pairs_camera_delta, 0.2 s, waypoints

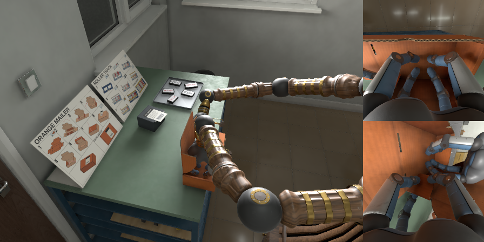R 70 130 1229, -23 92 -31, -79 -36 -50, 34, tips 0 -26 179, 28 -1 180, 0 28 179, -27 0 179. L 96 226 1153, 3 75 67, 48 58 -66, 35, tips 0 27 179, 27 0 179, 0 -27 178, -27 0 178. Base. Camera 1783, -2 -74 -67

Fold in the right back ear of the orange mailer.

R: position x=-2 y=+1 z=+2 rotation rx=+0.0 ry=+0.0 rz=+0.0 grip=-13 thumb thumb_x=+0 thumb_y=+11 thumb_z=+0 index index_x=+0 index_y=+1 index_z=-1 middle middle_x=+1 middle_y=+0 middle_z=+0 ring ring_x=+8 ring_y=+0 ring_z=+0 | L: position x=+1 y=+10 z=+8 rotation rx=+0.0 ry=+0.5 rz=-0.4 grip=+10 thumb thumb_x=+0 thumb_y=+2 thumb_z=+1 index index_x=+3 index_y=+1 index_z=+2 middle middle_x=-3 middle_y=-7 middle_z=+4 ring ring_x=-6 ring_y=-5 ring_z=+3 | base forward=+0 left=+0 turn_left=+0.0
